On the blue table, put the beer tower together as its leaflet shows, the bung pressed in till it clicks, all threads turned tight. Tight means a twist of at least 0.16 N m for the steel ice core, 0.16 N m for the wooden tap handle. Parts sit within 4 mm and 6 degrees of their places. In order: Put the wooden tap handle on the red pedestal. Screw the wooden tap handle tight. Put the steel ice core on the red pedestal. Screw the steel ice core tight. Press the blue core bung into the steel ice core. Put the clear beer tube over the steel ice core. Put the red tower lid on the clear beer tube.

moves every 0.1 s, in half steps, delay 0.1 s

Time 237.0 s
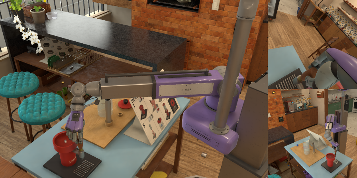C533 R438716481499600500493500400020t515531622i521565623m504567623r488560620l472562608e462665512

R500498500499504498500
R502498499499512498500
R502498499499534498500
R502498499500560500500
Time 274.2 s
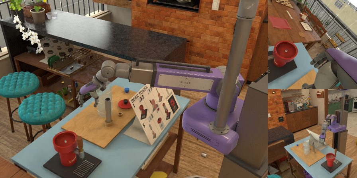C533 R443697525500600500400500502055t515513622i521582623m504583623r487582619l473584606e496650528

R538500599500470500500
R541502597500470500500
R545506592500470500500
R547512591502470499500
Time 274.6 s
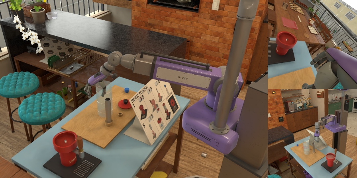C533 R451697547500600499402500479055t515513622i521582623m504583623r487582619l473584606e502650551

R548522586502470499500
R543528574500472500500
R533532553500478500500
R521530530502486499500
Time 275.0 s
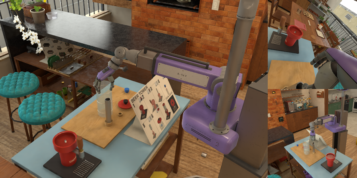C533 R460702565500600499409499458055t515513622i521582623m504583623r487582619l473584606e507654571

R509516511
hold
R503500501500500500500
hold
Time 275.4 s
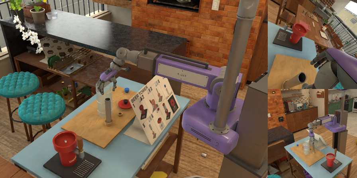C533 R462706569500600500412500452055t515513622i521582623m504583623r487582619l473584606e508657575

R503498501
R503500501
R500518500
R499536498
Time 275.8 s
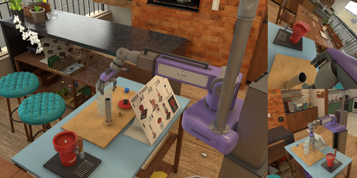C533 R462707569500600500412500452055t515513622i521582623m504583623r487582619l473584606e508658575

R500546500
R503550501
R503544501
R503534501500500500500t500503500i500496500m500498500r500498500l500498500
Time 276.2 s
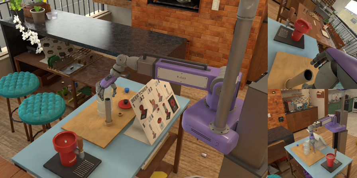C533 R462718568500600500412500452055t515513622i521582623m504583623r487582619l473584606e507666575

R503528501t500506500i500492500m500495500r500494500l500495501
R503522501t500509500i500489500m500491500r500491500l500492502
R502512499t500510500i500489500m500489500r500489500
Ri500490500m500489500r500489500l500493501
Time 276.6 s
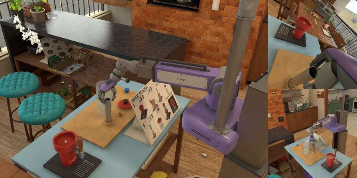C533 R462724568500600500412500452041t515519622i521573623m504576623r487576619l472578607e507671575

R503498501t500505500i500492500m500489500l500492501
Rt500505500i500497500m500495500r500495500
Rt500501499i500501500m499500500r500495500l500494500
Rt501511497i500497499m500499499l500494500
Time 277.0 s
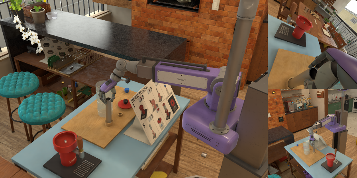C533 R462724568500600500412500452029t515523623i521567623m504567623r487566619l472570608e507672575

Rt502519494i499491498m500496498
R503496501t502522492i499487497m500493497
R503484501t502520493
R503468501t502520493i500485497m501490497r500498500l500498500
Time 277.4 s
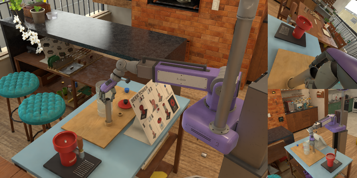C533 R462724568500600500412500452026t515527621i521568623m504569623r487563619l472565608e507672575

R503456501
R502450499
R502450499t501520493
R501456502
